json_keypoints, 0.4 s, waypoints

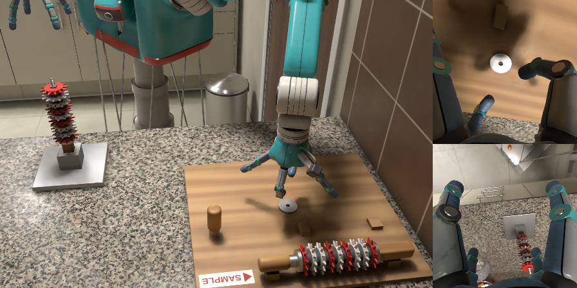R 349 60 1178, 0 0 -100, 0 100 0, 126, tips 0 -73 123, 72 0 123, 0 72 123, -72 0 123. L 204 729 955, -1 0 -100, 94 34 -1, 48, tips 0 31 111, 97 0 108, 0 -30 111, -95 0 110. Base. Camera 801 1115 1568, -57 -57 -59, -70 71 0
{"right": {"points": [349.1, 60.2, 1298.2, 348.9, -12.8, 1178.2, 348.9, 133.3, 1178.3], "thumb": [0.0, -72.6, 123.2], "index": [72.4, 0.0, 123.3], "middle": [0.0, 72.4, 123.3], "ring": [-72.4, 0.0, 123.3]}, "left": {"points": [205.5, 729.1, 1075.2, 236.3, 740.5, 954.9, 172.6, 717.3, 955.5], "thumb": [0.0, 31.0, 111.4], "index": [96.5, 0.0, 108.3], "middle": [0.0, -30.3, 111.3], "ring": [-95.1, 0.0, 109.6]}, "base": [0.0, 0.0, 0.000]}

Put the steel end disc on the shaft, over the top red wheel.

{"right": {"points": [349.4, 60.2, 1298.1, 349.2, -12.8, 1178.1, 349.2, 133.3, 1178.2]}, "left": {"points": [199.2, 734.7, 1019.2, 230.5, 746.6, 899.0, 166.1, 723.1, 899.5], "thumb": [0.0, 31.0, 112.0], "index": [96.4, 0.0, 108.5], "middle": [0.0, -30.3, 111.7], "ring": [-97.0, 0.0, 108.5]}, "base": [0.1, 0.2, 0.000]}
